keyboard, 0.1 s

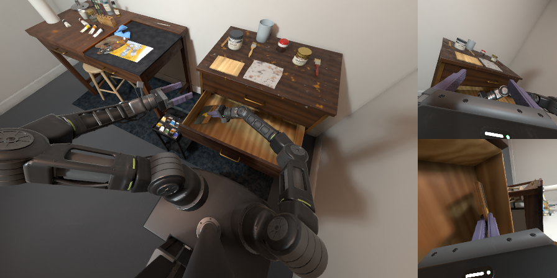R 7 773 590, -72 57 39, -51 -82 26, 5. L -116 478 507, 85 7 53, 53 -24 -81, 110. Camera 1416, 0 89 46, 100 0 0

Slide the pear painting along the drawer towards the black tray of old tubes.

R> f9 x5
